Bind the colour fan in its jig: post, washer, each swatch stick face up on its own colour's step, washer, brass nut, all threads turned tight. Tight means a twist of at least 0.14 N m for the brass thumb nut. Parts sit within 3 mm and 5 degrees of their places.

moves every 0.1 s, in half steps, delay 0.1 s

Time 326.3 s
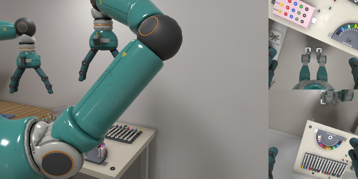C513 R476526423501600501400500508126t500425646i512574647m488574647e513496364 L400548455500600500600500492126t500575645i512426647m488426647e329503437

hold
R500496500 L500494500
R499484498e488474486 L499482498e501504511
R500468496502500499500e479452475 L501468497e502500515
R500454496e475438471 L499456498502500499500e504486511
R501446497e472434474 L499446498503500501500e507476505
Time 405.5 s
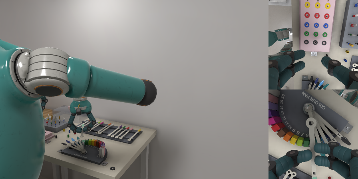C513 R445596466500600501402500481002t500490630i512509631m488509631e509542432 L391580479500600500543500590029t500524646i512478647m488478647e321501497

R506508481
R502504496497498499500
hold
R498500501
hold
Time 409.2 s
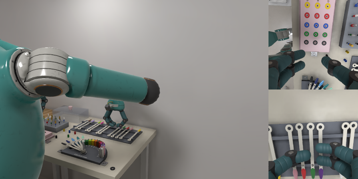C513 R478601497498600500409498542007t500487630i512512631m488512631e511541429 L391580479500600500543500590029t500524646i512478647m488478647e321501497

R504526502
hold
hold
R501508502
R502516503
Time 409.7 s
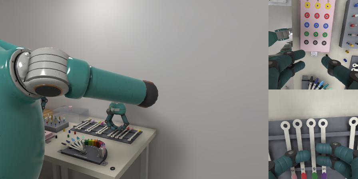C513 R480607499498600501410498544007t500487630i512512631m488512631e510543430 L391580479500600500543500590029t500524646i512478647m488478647e321501497

R501516502
R500512500
R500508500
hold
Rt500500499
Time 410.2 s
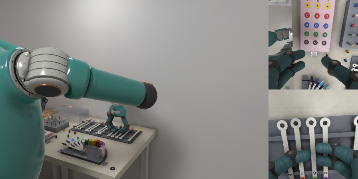C513 R480610500498600501410498544007t500488630i512512631m488511630e509545430 L391580479500600500543500590029t500524646i512478647m488478647e321501497

hold
hold
Rt500501500i500498500m500498500
Rt500504500i500495500m500495500
Ri500495500
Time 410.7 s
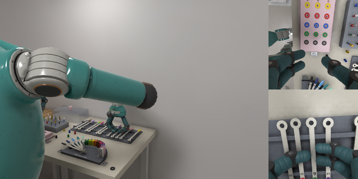C513 R480610499498600500410498544005t500488629i512511631m488511630e509545430 L391580479500600500543500590029t500524646i512478647m488478647e321501497

Rt500504501i500495500m500495500
Rt500501499i500499499m500499499
R500502500t500503497i500498498m500498498
Ri500497497
R500488500500498500500t500505497i500496498m500496498
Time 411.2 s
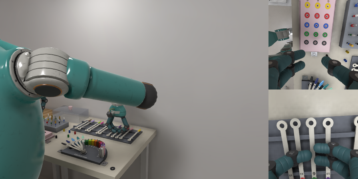C513 R480610499498600500410498544002t500489630i512509631m488509631e509545430 L391580479500600500543500590029t500524646i512478647m488478647e321501497

R500468500500496500500
R493444493500488500500
R482428481500478500500e517460496
R459442455500472500500
R435470426500470500500
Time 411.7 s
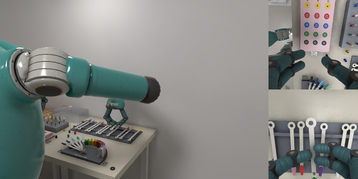C513 R478597496499600501406499533002t500489630i512509631m488509631e512539429 L391580479500600500543500590029t500524646i512478647m488478647e321501497

R419492407499470498500
R417498404499472498500
R417500407498472501500
R419502410498472501500
R437506429498478501500
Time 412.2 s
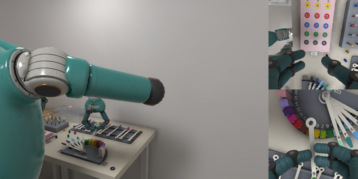C513 R456596472500600501400500506002t500489630i512509631m488509631e515540424 L391580479500600500543500590029t500524646i512478647m488478647e321501497

R459510455498486501500
R480510478
hold
R499500498
hold
hold
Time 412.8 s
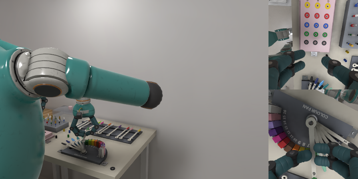C513 R448597463500600500400500497002t500489630i512509631m488509631e513543425 L391580479500600500543500590029t500524646i512478647m488478647e321501497

R501504502497498499500
R499508503494496499500
R498510501
R499512498
R499522498
